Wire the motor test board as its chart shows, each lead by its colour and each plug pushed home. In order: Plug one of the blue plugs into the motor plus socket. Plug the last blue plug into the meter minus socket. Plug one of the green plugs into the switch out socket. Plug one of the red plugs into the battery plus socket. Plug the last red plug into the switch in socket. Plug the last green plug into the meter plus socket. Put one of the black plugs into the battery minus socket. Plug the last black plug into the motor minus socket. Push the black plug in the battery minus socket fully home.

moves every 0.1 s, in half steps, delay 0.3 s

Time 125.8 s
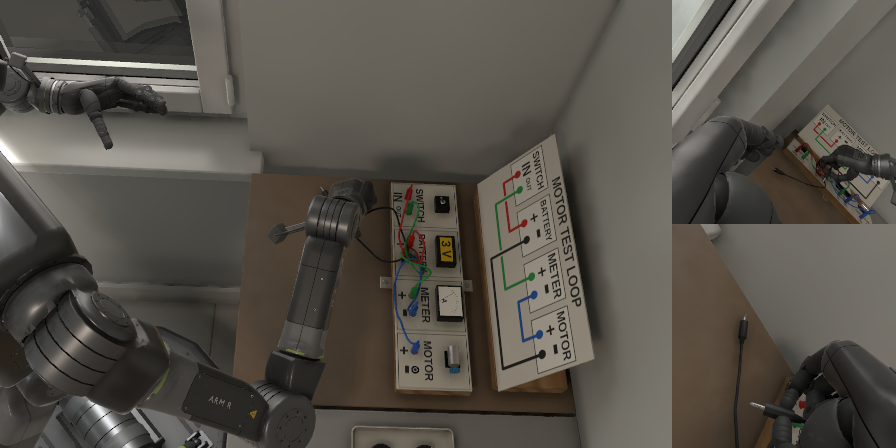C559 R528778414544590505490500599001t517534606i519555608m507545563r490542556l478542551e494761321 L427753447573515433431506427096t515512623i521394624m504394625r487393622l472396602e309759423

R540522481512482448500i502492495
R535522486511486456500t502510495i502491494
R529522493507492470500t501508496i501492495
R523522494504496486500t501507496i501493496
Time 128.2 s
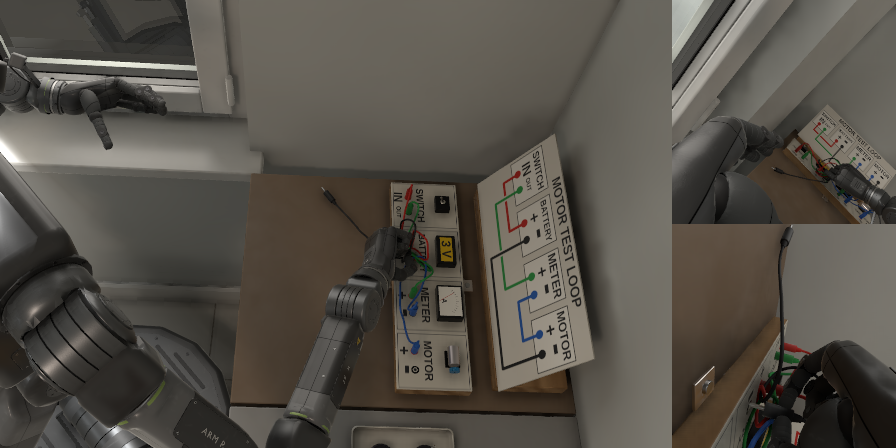C559 R553786404581549531467495594001t518534606i520555608m507545563r490544556l478542551e494754295 L427753446573515433432506427096t515512623i521394624m504394625r487393622l472396602e309759423

R515500499
R505498503
R496498506
R488500508
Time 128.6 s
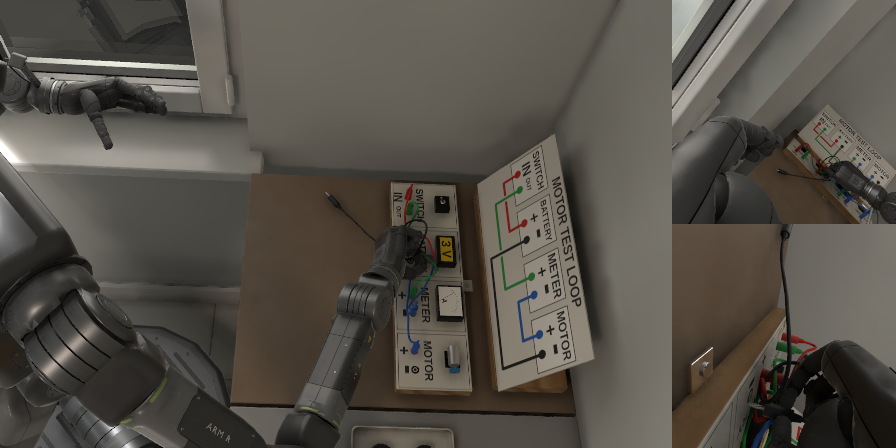C559 R558786405581550531467495594001t518534606i520555608m507545563r490544556l478542551e497752297 L427753446573515433432506427096t515512623i521394624m504394625r487393622l472396602e309759423

R488502508
hold
hold
hold
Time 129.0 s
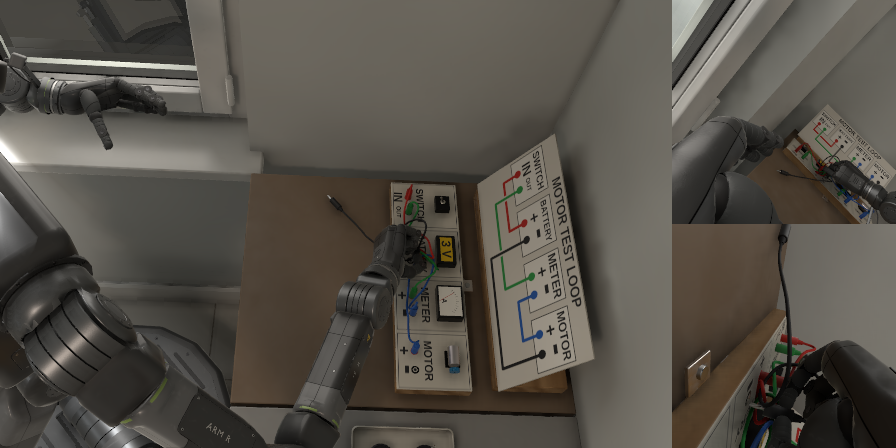C559 R557786405581549531467495594001t518534606i520555608m507545563r490544556l478542551e497752297 L427753446573515433431506427096t515512623i521394624m504394625r487393622l472396602e309759423

hold
hold
hold
R499500503
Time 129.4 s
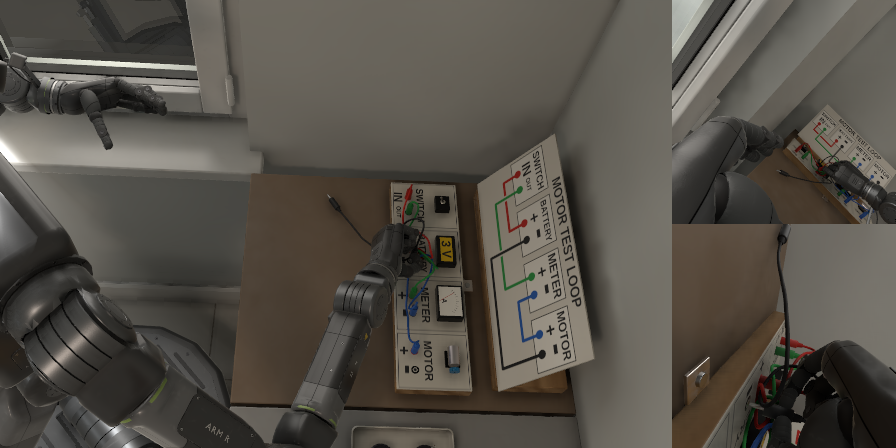C559 R556786406581550531467495594001t518534606i520555608m507545563r490544556l478542551e496753298 L427753446573515433431506427096t515512623i521394624m504394625r487393622l472396602e309759423

hold
hold
hold
hold
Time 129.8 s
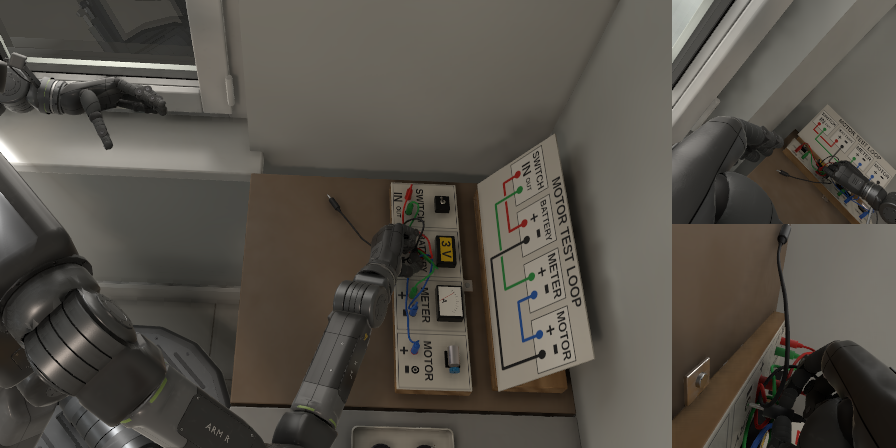C559 R556786406581549531467495594001t518534606i520555608m507545563r490544556l478542551e496753298 L427753446573515433431506427096t515512623i521394624m504394625r487393622l472396602e309759423

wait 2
R503500501
R503502501
R503504501
R500508500
R500508500
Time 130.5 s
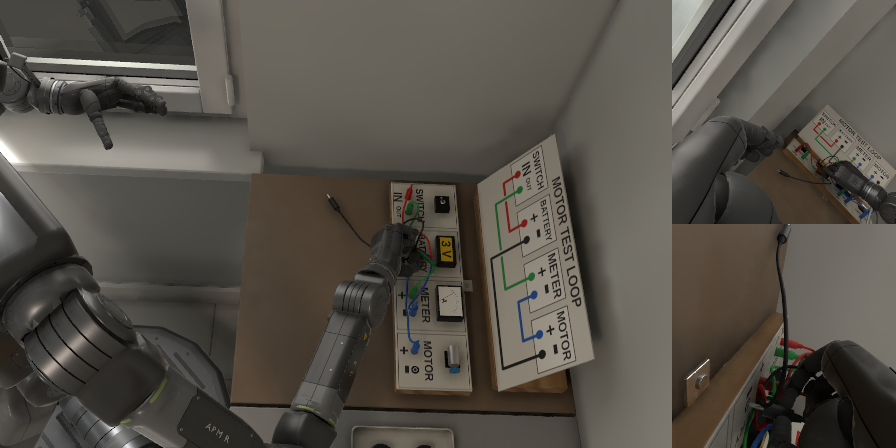C559 R556786406581550531467495594001t518534606i520555608m507545563r490544556l478542551e496753298 L427753446573515433431506427096t515512623i521394624m504394625r487393622l472396602e309759423

hold
Rt501508496i501491495
Rt501510495i501490494
Rt501512494i501488493
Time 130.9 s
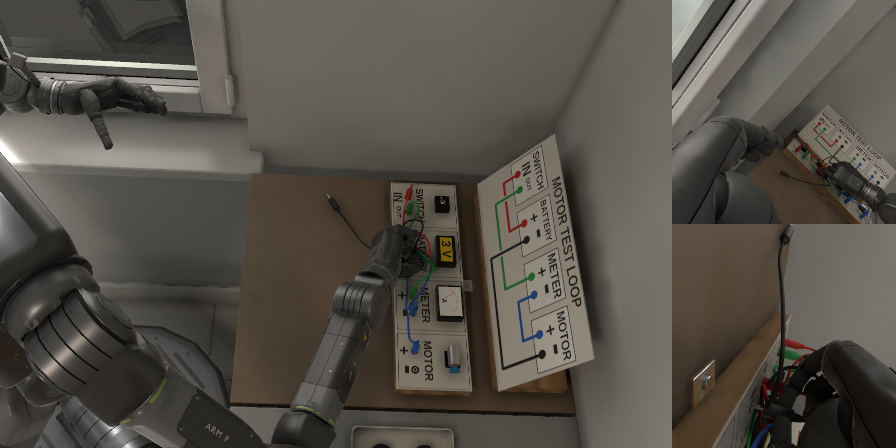C559 R556787406581549531467495594001t517534606i520555608m507545563r490544556l478542551e496753298 L427753446573515433431506427096t515512623i521394624m504394625r487393622l472396602e309759423

Rt502513493i502487492
Rt502515492i502486491
R503502501t502516491i501484490
Rt502514493i502486492
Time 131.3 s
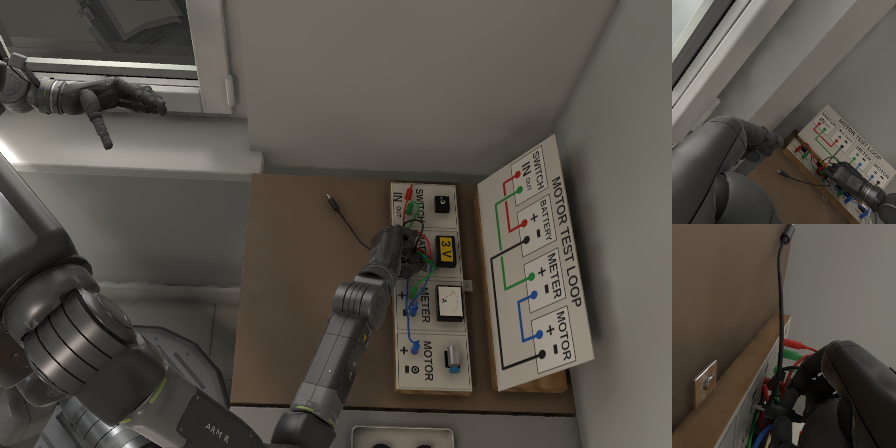C559 R556787406581549531467495594001t517534606i519555608m507545563r490544556l478542551e496754298 L427753446573515433431506427096t515512623i521394624m504394625r487393622l472396602e309759423

R501504502t502510495i501490494m500501499
R499506498t502512494i502488493
R497510499t503514493i503487492
R500512500t503515492i503486491m500500501
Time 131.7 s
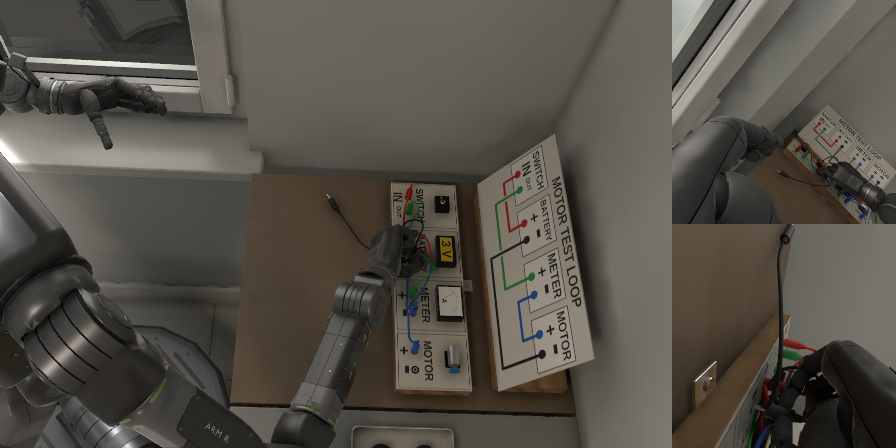C559 R556787406581550531467495594000t516534606i519555608m507545563r490544556l478542551e496754298 L427753446573515433432506427096t515512623i521394624m504394625r487393622l472396602e309759423

R501514502t503517491i503484490
hold
hold
hold
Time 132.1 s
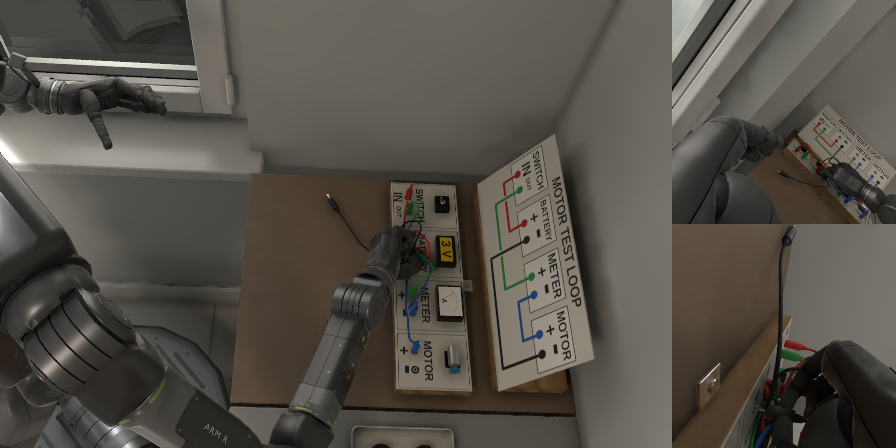C559 R555788405581549531467495594001t516535606i519555608m507546562r490544556l478542551e495754298 L427753446573515433431506427096t515512623i521394624m504394625r487393622l472396602e309759423

hold
hold
hold
R502504499t503515492i502486491m500499501r499499501l500500501
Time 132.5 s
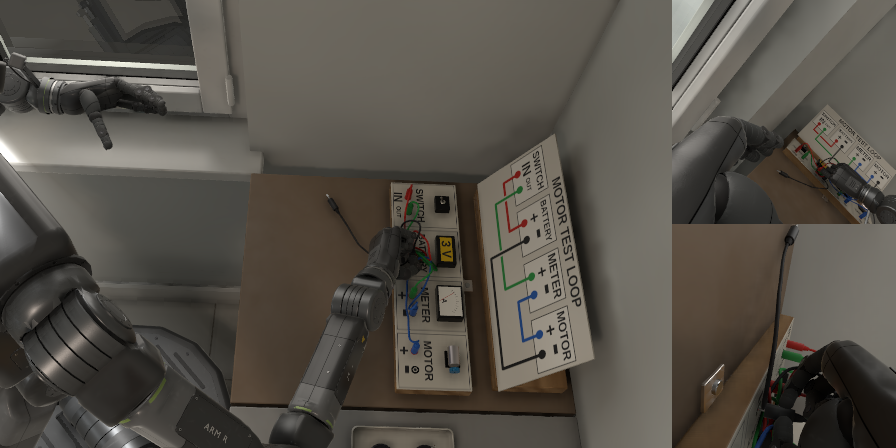C559 R555789406581549531467495594001t516535606i519555609m507546563r490544556l478542551e495754298 L427753446573515433432506427096t515512623i521394624m504394625r487393622l472396602e309759423

R502500499t502506497i501496495m500499504r500498504l500500503
Rt501497499i499507498m499500507r500498507l501498506
Rt501493501i499511499m499498508r500498508
R499498503499500503500t501492502i498511501m500499507
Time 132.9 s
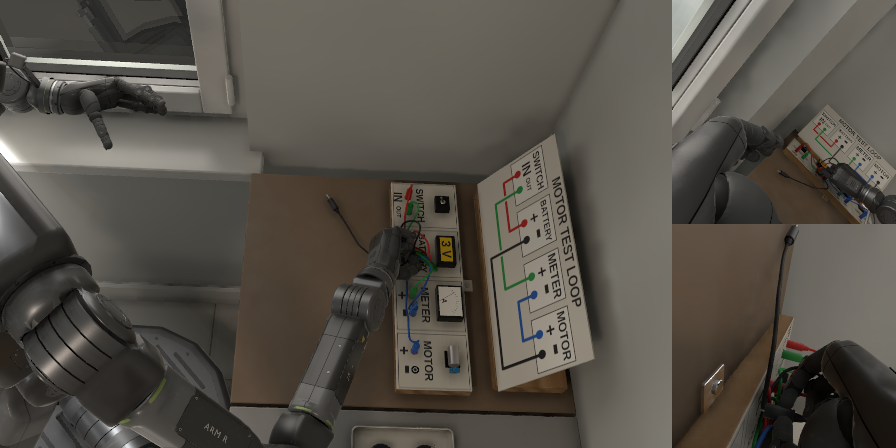C559 R555789405581549531467495594000t516535606i519555609m507545564r490543556l478542551e495754298 L427753446573515433432506427096t515512623i521394624m504394625r487393622l472396602e309759423

R496498501497500503500t501494501i499505501r500499503l500500502
R489496499492500507500t500496500r500500502
R484498495489498510500t500499499l500500502
R476500491485498513500t500501499e508486493
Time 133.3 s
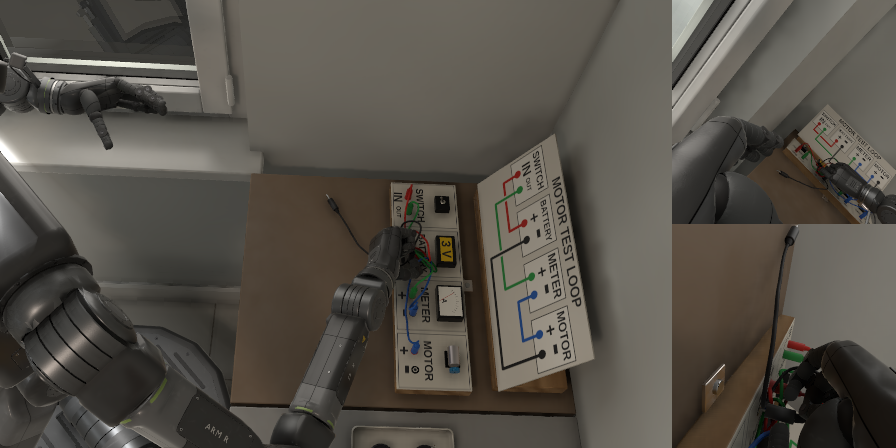C559 R555789405581551531467495594012t517528607i518567608m506543573r490540565l479540557e495754298 L427753446573515433431506427096t515512623i521394624m504394625r487393622l472396602e309759423

R473508488485500513500t500502500e504492492
R476512491490500509500l501499501e498498494
R485516492
R494516496
